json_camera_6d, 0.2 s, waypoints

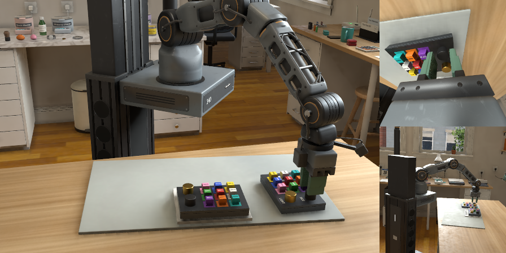R 286 137 1052, -1 92 38, 17 38 -91, 30. Base. Camera 1392, 1 -92 -38
{"arm": {"position": [0.286, 0.137, 1.052], "rotation": [0.985, -0.055, 0.165, 0.173, 0.379, -0.909], "gripper": 0.030}, "base": [0.000, 0.000, 0.000]}

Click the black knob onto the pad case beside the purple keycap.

{"arm": {"position": [0.286, 0.137, 1.052], "rotation": [0.985, -0.056, 0.165, 0.173, 0.378, -0.909], "gripper": 0.000}, "base": [0.000, 0.000, 0.000]}
